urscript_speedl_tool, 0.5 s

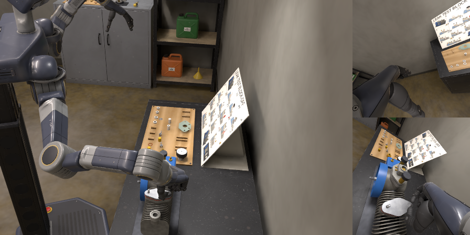R 9 757 725, 2 100 -1, 56 0 83, 4, tips 18 32 107, 19 59 108, 7 44 65, -10 42 58, -22 41 53. L -258 528 1593, 0 100 0, -95 0 -32, 96, tips 15 12 123, 21 -106 124, 4 -106 125, -13 -107 122, -28 -104 102. Base. Camera 887, 2 55 84, 100 -4 0

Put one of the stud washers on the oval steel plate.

speedl(in_tool([0.001, 0.002, 0.007, 0.00, 0.00, 0.00]), a=5) # right
rq_move(255) # right
set_thumb([0.000, 0.000, 0.000]) # right
set_index([0.000, 0.000, 0.000]) # right
set_middle([0.000, 0.000, 0.000]) # right
set_ring([0.000, 0.000, 0.000]) # right
set_little([0.000, 0.000, 0.000]) # right
speedl(in_tool([0.000, 0.000, 0.000, 0.00, 0.00, 0.00]), a=5) # left
rq_move(0) # left
set_thumb([0.000, 0.000, 0.000]) # left
set_index([0.000, 0.000, 0.000]) # left
set_middle([0.000, 0.000, 0.000]) # left
set_ring([0.000, 0.000, 0.000]) # left
set_little([0.000, 0.000, 0.000]) # left
set_base([0.000, 0.000, 0.000])
